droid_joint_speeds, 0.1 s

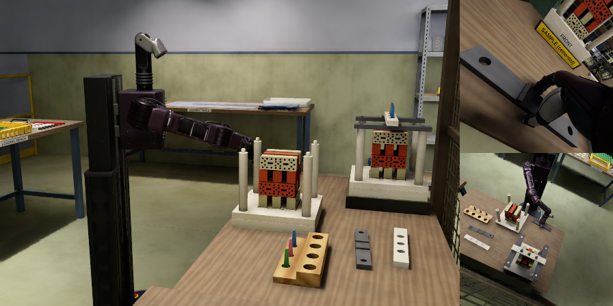R joints 71 -16 -102 49 41 -75 97, 553 156 14, 0 -1 -100, 96 -30 0, 52, tips 13 7 105, 20 71 106, 6 72 105, -9 34 55, -18 33 50. Torso joints 644. Base. Camera 413 -1811 586, -2 98 -21, 100 2 0

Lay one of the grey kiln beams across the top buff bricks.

[0.00, 0.02, 0.00, 0.03, 0.00, -0.01, 0.01, 0.51, 0.000, 0.056, 0.000, 0.000, -0.056, 0.000, 0.000, -0.061, 0.000, 0.000, 0.000, 0.000, 0.000, 0.000, 0.000, 0.000, 0.000, 0.000, 0.00]
